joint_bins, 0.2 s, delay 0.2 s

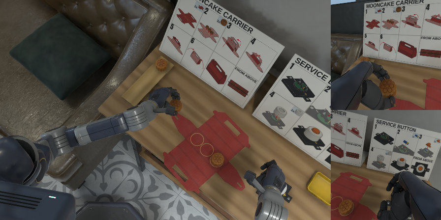R joints 55 61 -69 87 62 -64 33, 591 -219 148, 2 42 -91, 100 -5 0, 14, tips 18 26 106, 17 68 107, 6 44 74, -10 40 66, -21 39 59. L joints 37 31 -63 98 -3 -73 86, 585 148 78, 39 -36 -85, -73 -68 -4, 41, tips 15 -18 124, 24 -74 125, 6 -74 125, -10 -42 56, -22 -41 51. Torso joints 564. Base. Camera 202 -188 1291, 26 26 -93, 73 -69 1

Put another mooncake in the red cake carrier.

128 128 128 128 128 128 128 37 128 128 128 128 128 128 128 128 128 128 128 128 128 128 128 102 135 127 120 125 123 143 70 128 128 128 128 128 128 128 128 128 128 128 128 128 128 128 128 128 128 128
